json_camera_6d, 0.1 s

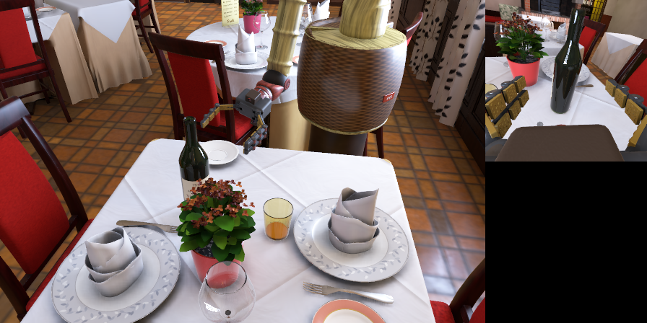R -54 -65 989, -57 66 -50, -82 -47 32, 132. Camera 712, -1 -82 -58
{"arm": {"position": [-0.054, -0.065, 0.989], "rotation": [0.023, -0.589, -0.808, -0.825, -0.468, 0.318], "gripper": 0.132}}

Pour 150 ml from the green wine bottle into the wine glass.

{"arm": {"position": [-0.079, -0.027, 0.998], "rotation": [-0.087, -0.646, -0.758, -0.839, -0.363, 0.405], "gripper": 0.132}}
